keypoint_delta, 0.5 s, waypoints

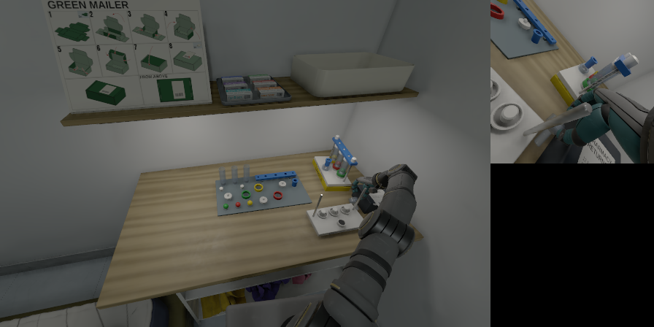R 500 637 553, 1 100 -7, -21 7 98, 32, tips 13 17 105, 18 62 105, 3 61 105. Base. Camera 709, 0 64 77, 100 0 0

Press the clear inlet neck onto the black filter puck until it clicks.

R500508500501499495499500504t500500500i500500500m500500500 B500500500
